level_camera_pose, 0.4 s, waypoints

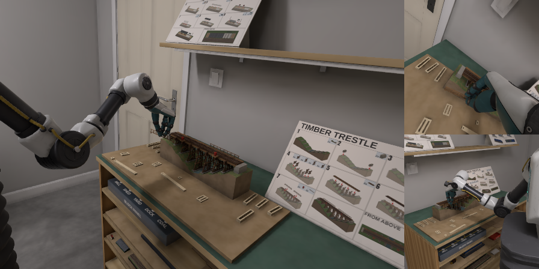R -130 311 892, 2 100 3, 73 -3 68, 0, tips 15 41 125, 24 52 126, 6 54 126, -10 42 58, -22 41 52. Base. Camera 462, 3 32 95, 100 -9 0
R468578473502600503573497568000t500500500i500500500m500500500r500500500l500500500 B500500500

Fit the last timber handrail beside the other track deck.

R489572482505600505578493562000t501509497i498495498m500496497l501499501
